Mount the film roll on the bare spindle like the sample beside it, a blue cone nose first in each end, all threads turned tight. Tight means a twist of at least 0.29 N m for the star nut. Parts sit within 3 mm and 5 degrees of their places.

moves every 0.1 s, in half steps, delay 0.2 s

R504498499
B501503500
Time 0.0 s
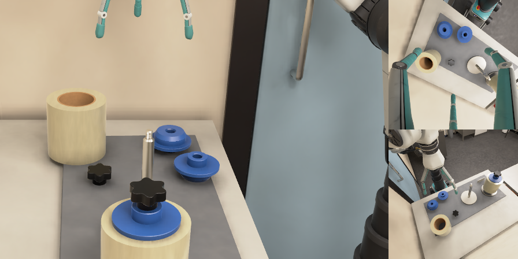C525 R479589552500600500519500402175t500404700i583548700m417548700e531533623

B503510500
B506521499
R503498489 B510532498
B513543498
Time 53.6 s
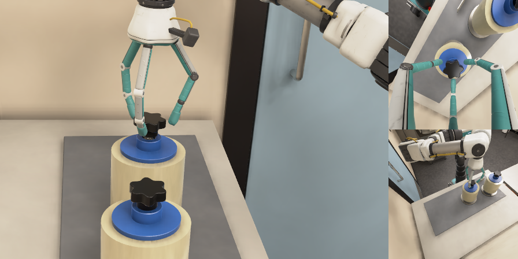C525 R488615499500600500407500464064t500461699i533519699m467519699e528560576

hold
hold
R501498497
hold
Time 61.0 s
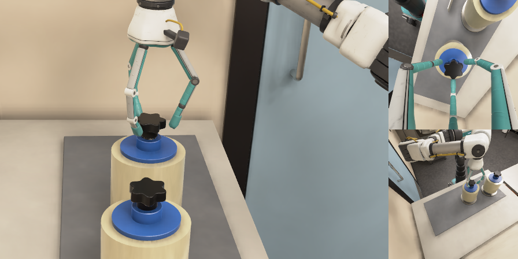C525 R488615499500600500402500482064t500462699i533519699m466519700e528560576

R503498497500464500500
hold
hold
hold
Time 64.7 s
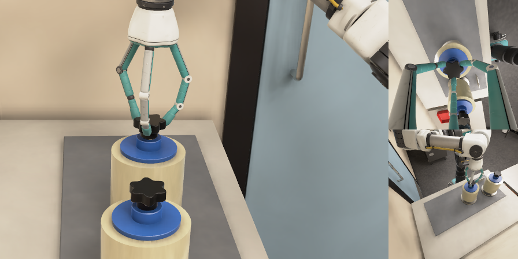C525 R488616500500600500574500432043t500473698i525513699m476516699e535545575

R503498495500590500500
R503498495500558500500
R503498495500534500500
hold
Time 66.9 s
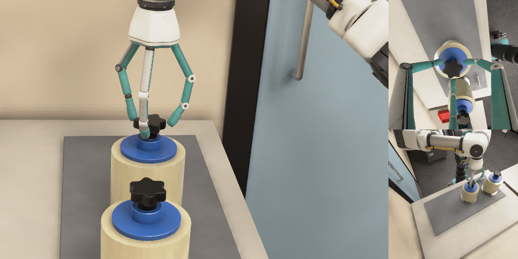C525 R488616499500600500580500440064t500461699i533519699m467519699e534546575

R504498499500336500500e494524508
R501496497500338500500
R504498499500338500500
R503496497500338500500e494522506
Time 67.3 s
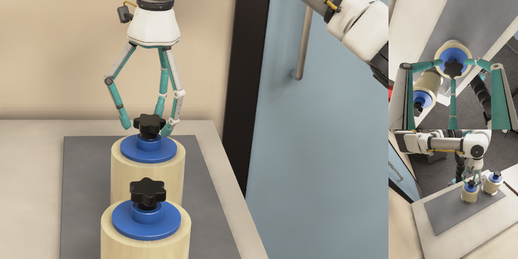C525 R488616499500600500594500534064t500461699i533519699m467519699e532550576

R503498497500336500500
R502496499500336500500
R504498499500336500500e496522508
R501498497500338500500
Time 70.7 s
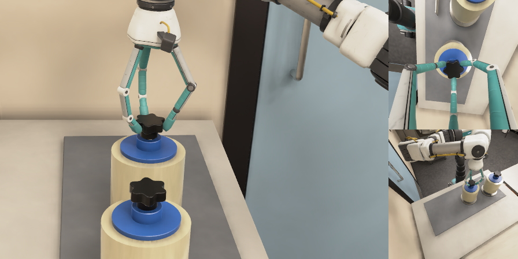C525 R488616499500600500405500530043t500473698i525513699m476516699e529559576

R504498499500660500500i461480484m536476484
R504496499500660500500e509482501
R504498499500660500500
R504498499500660500500
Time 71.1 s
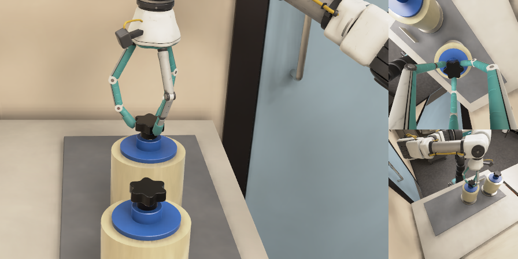C525 R488616499500600500461500592043t500473698i525513699m476516699e530556576

R506498498500660500500i461482484e509486503
R506498498500660500500
R506496498500660500500e511480501
R506498498500660500500
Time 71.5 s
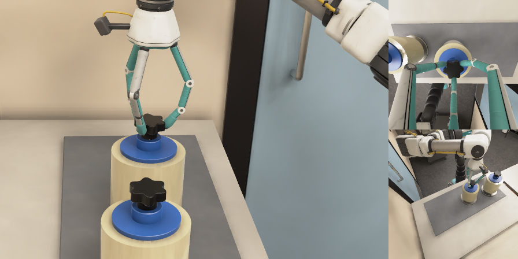C525 R488616499500600500545500589043t500472698i525513699m476516699e531553576

R505498496500662500500e511480501
R505498496500662500500
R505498496500660500500
R505498496501660502500e513478500
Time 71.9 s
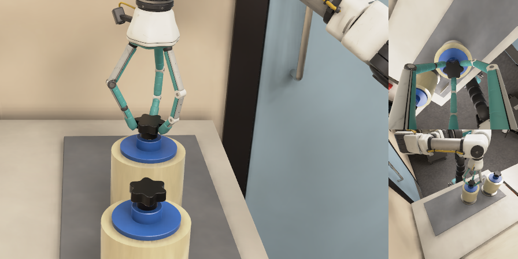C525 R488616499500600500597500524043t500472698i525513699m476516699e532550576

R505498496501660502500
R505498496500660500500
R503498497500656500500e512478498
R503498497500636500500i461483484m536477485
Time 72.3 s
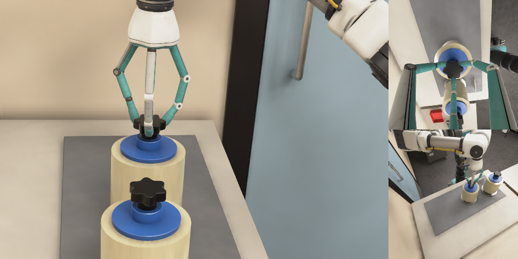C525 R488616499500600500581500441043t500472698i524513699m476515699e534546575

R503498495500608500500
R503498495501574502500
R503498497500546500500
R503498497500524500500
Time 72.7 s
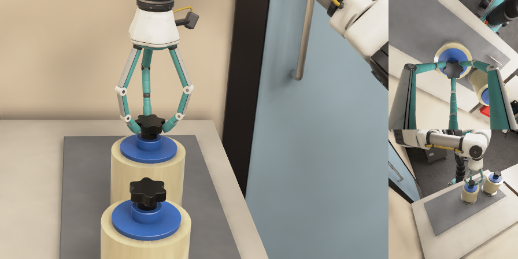C525 R488616499500600500524500403043t500472698i524514699m475515699e536543574

hold
hold
hold
hold
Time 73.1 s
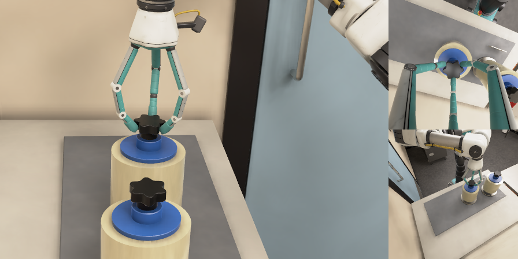C525 R488616499500600500497500400043t500472698i523514698m475515699e536542574

R503498495500498500500t500514496i480490494m520489494
R503498495500494500500t500501500i500500501m500500501
R503498497500484500500t500499500i501501500m499500500
R501498497500474500500t500499500i501501500m499501500
R501498497501454502500t500499500i501501500m499501500
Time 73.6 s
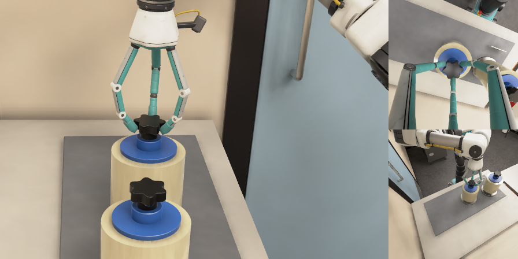C525 R488616499500600500498500400046t500470698i525514699m473515700e536542574

R501498497501432502500t500499500i502501500m499502500e497510505
R502496499501398502500t500493500i507504500m495504500
R502496499502370499500t500492501
R502498499502350499500i505502500m496502500
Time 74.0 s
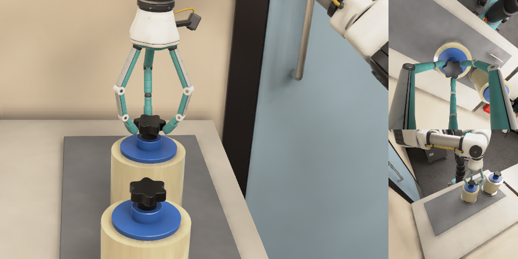C525 R488616499500600500524500403051t500468698i526516699m472516700e536543574

R503498497502342499500t500499501e490528508
R503498497500338500500
R503496497500338500500
R504496499500338500500e494524508
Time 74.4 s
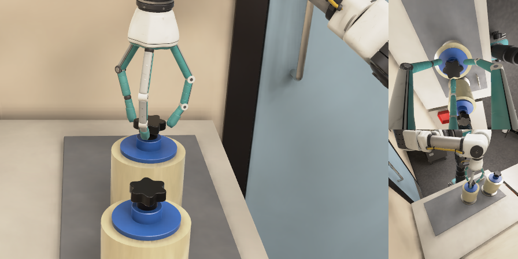C525 R488616499500600500586500449064t500461700i532519699m467519699e534547575

R502498499500338500500
R502498499500338500500
R504498499500336500500e494524506
R502498499500336500500
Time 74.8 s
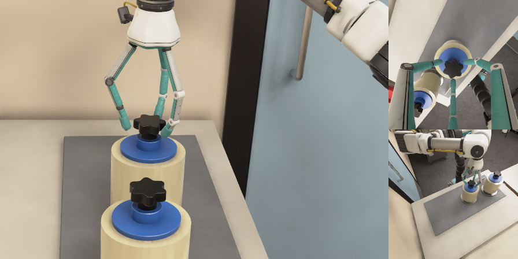C525 R488616499500600500594500534063t500461700i532518699m467519699e532550575

R501498497500336500500
R503496497500338500500e493522504
R503498497500338500500
R503496497500338500500e495518504
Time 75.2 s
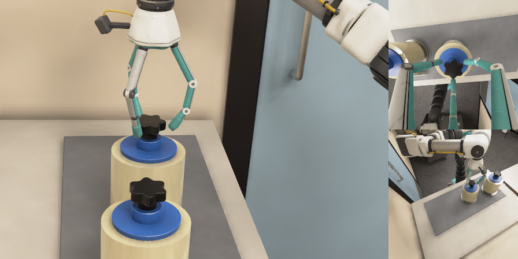C525 R488616499500600500533500594063t500461700i532518699m467519699e531553576

R504498499500336500500
R502498499500336500500e498518507
R502498499500338500500
R501496497500338500500
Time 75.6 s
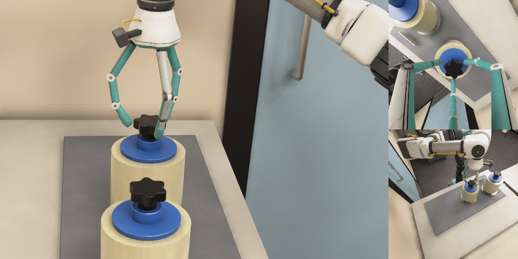C525 R488616499500600500448500586063t500461700i532518699m467519699e530556576

R503496497500338500500e496522506
R503498497500338500500
R502498499500342500500e497518505
R504498499500362500500
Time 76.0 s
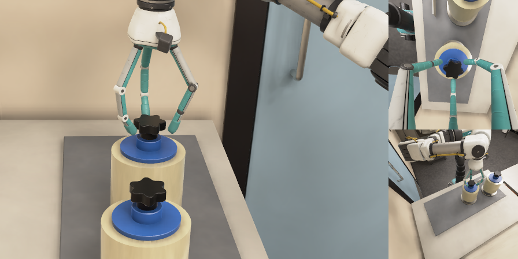C525 R488616499500600500401500515063t500461700i532518699m467519699e529559576

R502498499500392500500
R503498497500432500500
R503498497502464499500
hold
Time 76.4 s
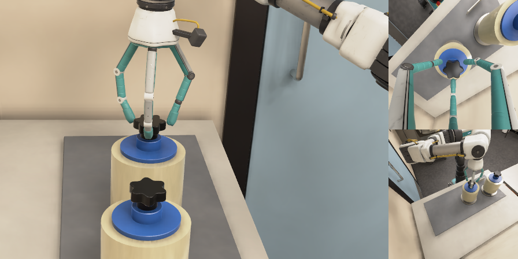C525 R488616499500600500416500446063t500461700i532518699m467519699e528561576

R501496497
hold
hold
R504498499500504500500t500505500i496498501m504497500
R504498499500506500500
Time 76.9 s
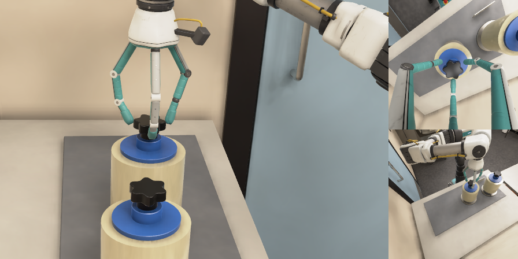C525 R488616499500600500422501437063t500461700i532519699m467519699e527562576

R504498499500510500500t500505500i496498500m504498500
R501498497501512502500t500506500i495497500m505498500
R501498497501518502500i495497500m505498500
R501498497501526502500t500506500i495497500m504497500e506494504
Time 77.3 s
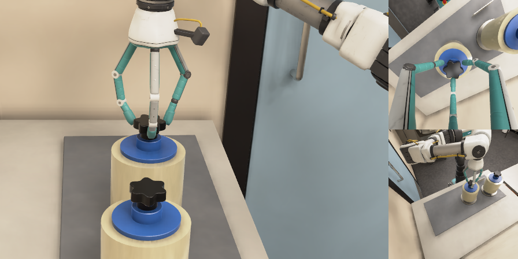C525 R488616499500600500421501439054t500466700i529517700m471517700e528562576

R503498497500546500500t500506498i494497498m506496498
R504498499498568501500t500517495i479489493m520488493
R503498497498600501500t500528490i465482486m533480486
R504496499500626500500t500531489i461479483m537477484e508490506
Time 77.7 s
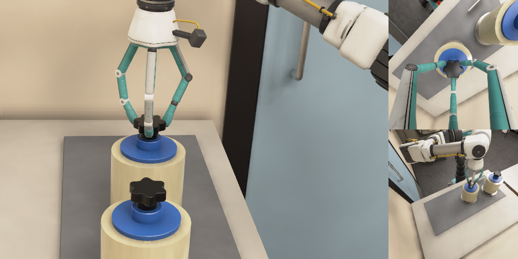C525 R488616499500600501411500454046t500471699i526514700m474516699e528561576

R503496497500642500500t500530490
R501496497500650500500
R501498497500652500500t500528491e507486502
R502498499500654500500
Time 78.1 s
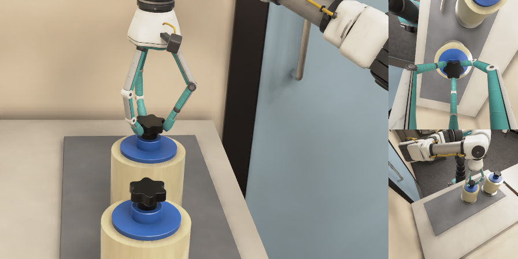C525 R488616499500600500402500518043t500473698i525514699m475516699e529559576

R504498499500654500500
R504498499500654500500e509484503
R504498499500654500500
R504498499500654500500
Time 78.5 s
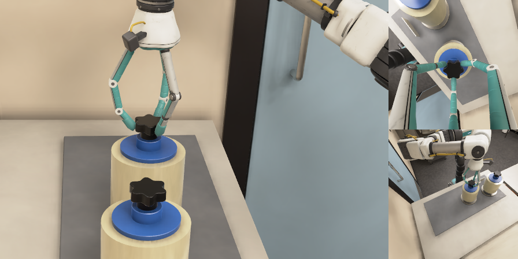C525 R488616499500600500447500585043t500473698i525514699m476516699e530557576

R504498499500654500500i460480484m535475485
R504498499500654500500e509486503
R506498498500654500500
R506500498500654500500
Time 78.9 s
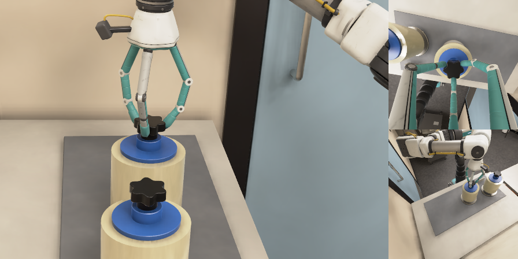C525 R488616499500600500527500596043t500473698i525514699m476515699e531555576

R506500498500654500500e511480501
R506500498500654500500
R505500496500654500500
R505500496500654500500
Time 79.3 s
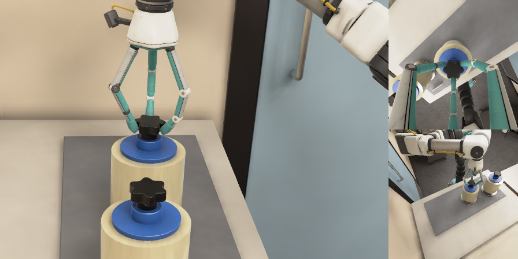C525 R488616499500600500590500545043t500473698i524514699m475515699e532552576

R505500496500654500500e510480499
R505500496500654500500
R505500496500654500500
R504500494500652500500
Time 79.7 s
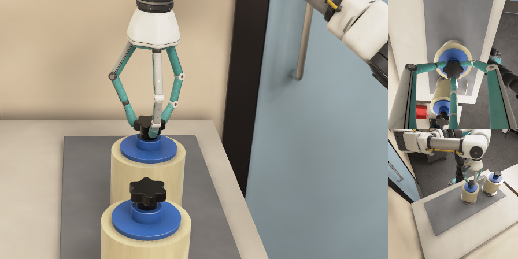C525 R488616499500600500593500463043t500473698i524514699m475515699e533548575

R505502496500640500500i460483484e509482497
R505502496500626500500
R504500494500604500500
R503500497500588500500
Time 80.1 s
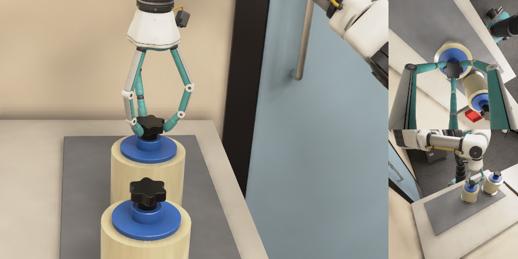C525 R488617499500600500546500411043t500473698i524513699m476515699e535545575

R503502497500568500500
R505502496500554500500i458485484m533473485
R505502496500540500500i457487483m531471485
R505502496500530500500
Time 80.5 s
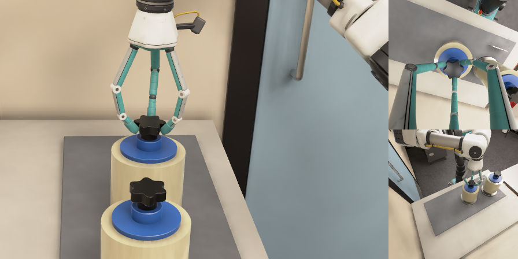C525 R488617499500600500493500400043t500473698i527511699m478517699e536542574

R505500496500522500500i456488483m529470485
R505500496500516500500
Ri455489483m529469485
hold
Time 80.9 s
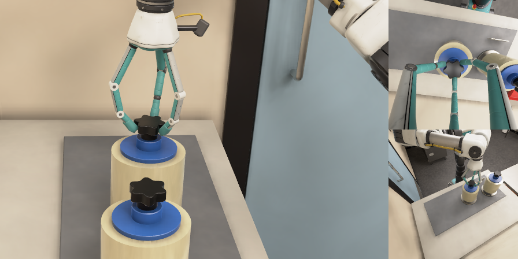C525 R488617499500600500478500402043t500473698i527511699m478517699e536542574

Ri454490483m528468485
hold
hold
Rt500515496i477493494m516485494
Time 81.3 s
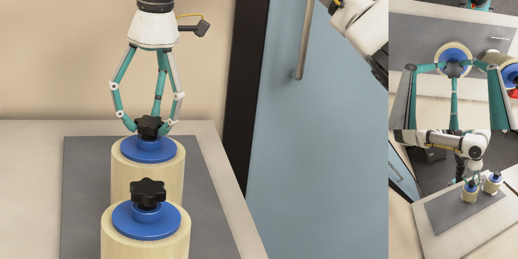C525 R488617499500600500476500403043t500473698i526512699m478517699e536541574

R504498494t500501500i500499500m501501500
Rt500499500i501500500m500501500
R505494496t500499500i501501500m499501500
R505486496t500499500i501501500m499501500
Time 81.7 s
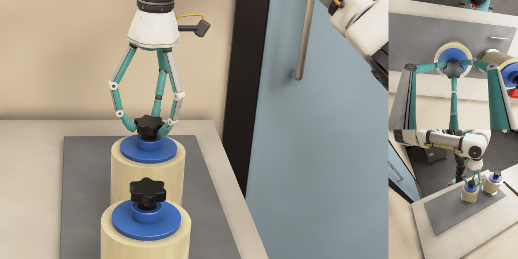C525 R488617499500600500476500403046t500471699i527512699m476517699e536541574

R503472497t500499500i502502500m499501500
R503444497t500491500i507505500m492503500e509482497
R508418497t500483500i511508500m486505500e515472493
R515394495t500481500i514510500m484507500e520462491
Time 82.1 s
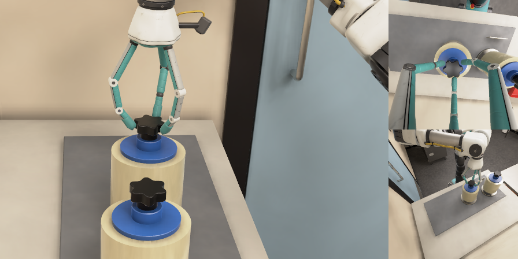C525 R488614499500600500475500403051t500468699i529514699m474519699e537541574

R525380494t500484500i514510500m484507500
R533382491i510507500
R537392490
R535416491
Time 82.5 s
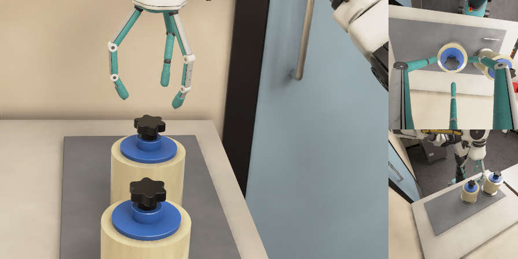C525 R490599499500600500475500403094t500445699i546526699m454527699e539535572

R527440493
R520466496
R509482497
hold
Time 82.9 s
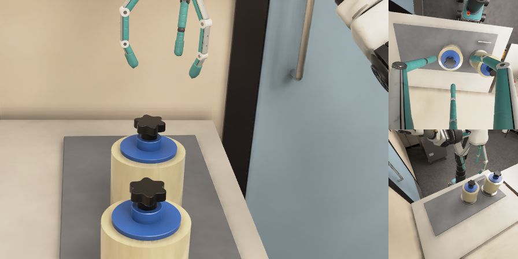C525 R495586497500600500475500403100t500444699i549528699m451528699e543530571

hold
hold
hold
hold
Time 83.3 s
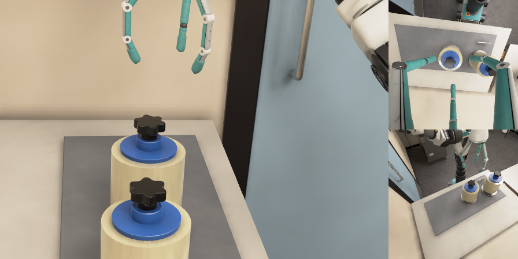C525 R495584497500600500475500403100t500444699i549528699m451528699e543530571

hold
hold
hold
hold
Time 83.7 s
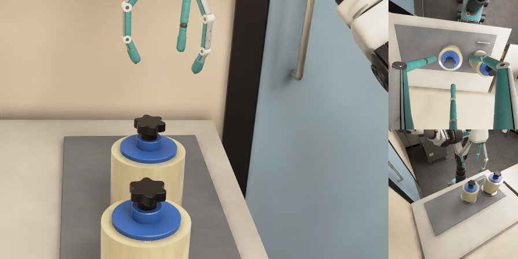C525 R495584497500600500475500403100t500444699i549528699m451528699e543530571

hold
hold
hold
hold
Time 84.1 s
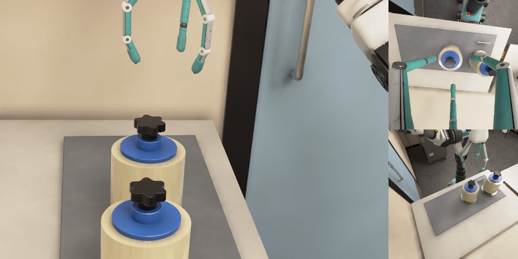C525 R495584497500600500475500403100t500444699i549528699m451528699e543530571

done
